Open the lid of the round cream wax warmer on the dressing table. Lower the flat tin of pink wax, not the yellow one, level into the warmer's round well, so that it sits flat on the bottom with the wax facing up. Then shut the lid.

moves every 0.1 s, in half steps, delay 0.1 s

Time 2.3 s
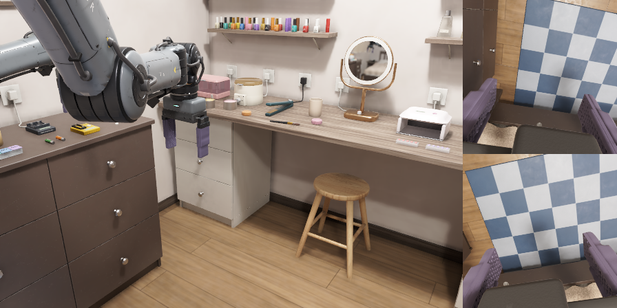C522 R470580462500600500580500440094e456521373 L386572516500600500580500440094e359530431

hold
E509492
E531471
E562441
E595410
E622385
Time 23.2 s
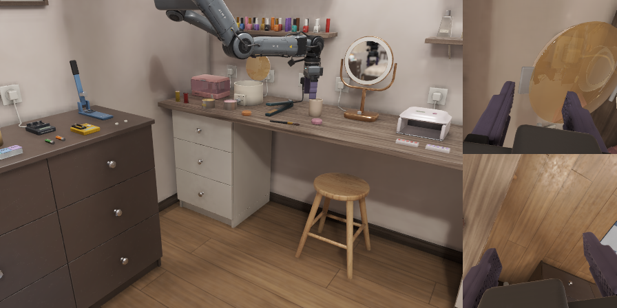C522 R583591655500600500503500400094e504533611 L534567838550551570472586458056e427505777

L457540449474478508500
L462538453473474506506
L464536457473472506500
L465534458476472507506
L462534458476472507500
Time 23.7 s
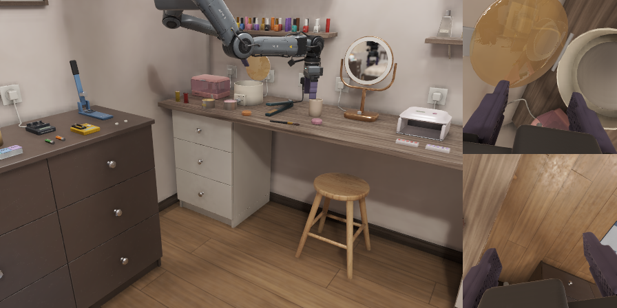C522 R583591655500600500503500400094e504533611 L522577825530571564479570432073e422513768

L464536457473472506505
L464536457473472506500
L464534457474472505506
L463534455474472505500
L465534454474472508509
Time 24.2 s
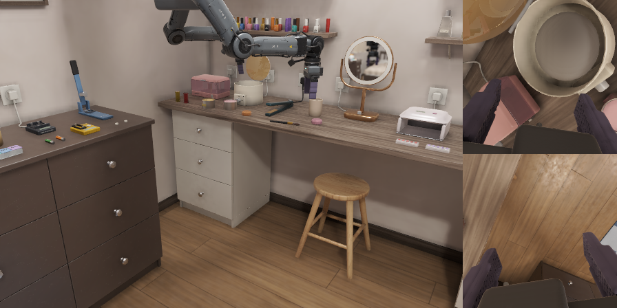C522 R583591655500600500503500400094e504533611 L512587813511586550497550414085e426531749

L465534454474472508500
L466536456474472505500
L467542457473474503500
L471548459474476501500
L475558462472476497500
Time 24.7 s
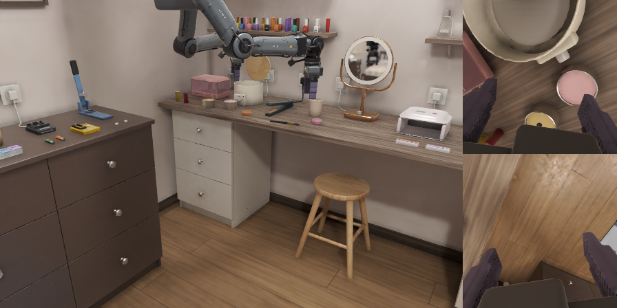C522 R583591655500600500503500400094e504533611 L502598800497596527518527406094e442545727

L476564463472476494500
L482564466474480493500
L484556472479484494500
L489538481485488496500
L492522488491492497500
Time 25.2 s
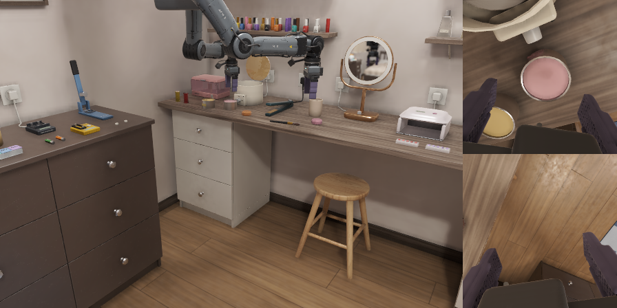C522 R583591655500600500503500400094e504533611 L497614791499600503537503407094e453548717

L497510495
hold
hold
hold
hold
hold
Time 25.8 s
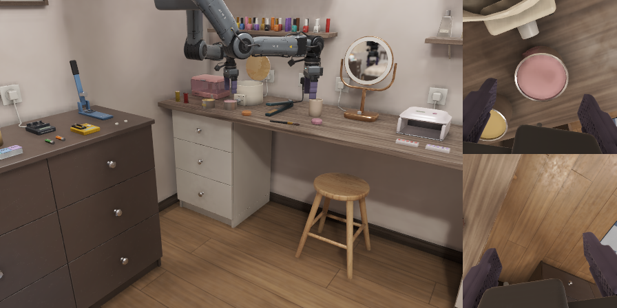C522 R583591655500600500503500400094e504533611 L496616790500600500539500408094e455548716

L500508500
L499520498
L498532497498498501500
L497542495
L498546497
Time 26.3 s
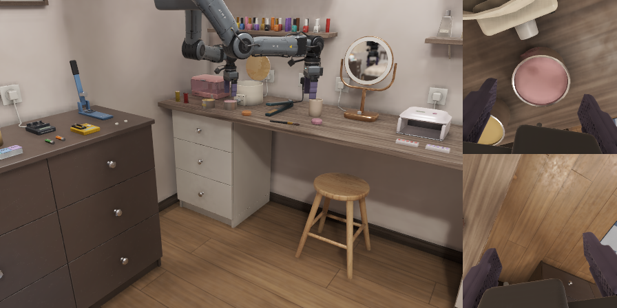C522 R583591655500600500503500400094e504533611 L496621789500600500540500408094e452548718

L498544497
L499542498
L500540500
L500532500
L500522500
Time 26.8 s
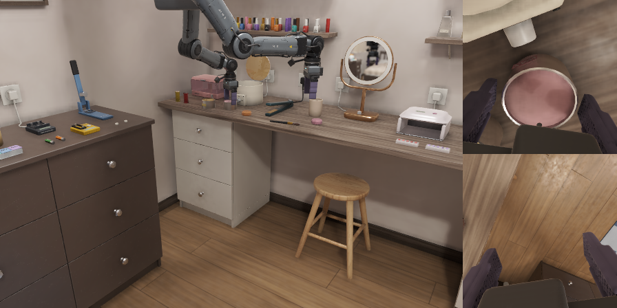C522 R583591655500600500503500400094e504533611 L496633789499600500540500408094e448547723

L500510500
hold
L500500500
L500500500500500500495
hold
L500500500
hold
